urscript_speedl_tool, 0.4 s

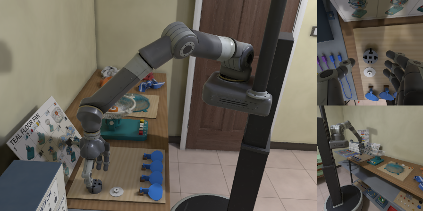R -216 717 870, 0 100 0, 14 0 99, 84, tips 0 -55 176, 30 52 178, 0 53 178, -30 52 178. Base. Camera 805, 2 42 91, 100 -6 0

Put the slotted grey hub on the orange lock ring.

speedl(in_tool([-0.003, -0.002, 0.082, 0.00, 0.00, 0.00]), a=5)
rq_move(155)
set_thumb([0.000, 0.030, -0.003])
set_index([0.000, -0.031, 0.000])
set_middle([0.000, -0.029, 0.000])
set_ring([0.000, -0.029, 0.000])
set_base([0.000, 0.000, 0.000])
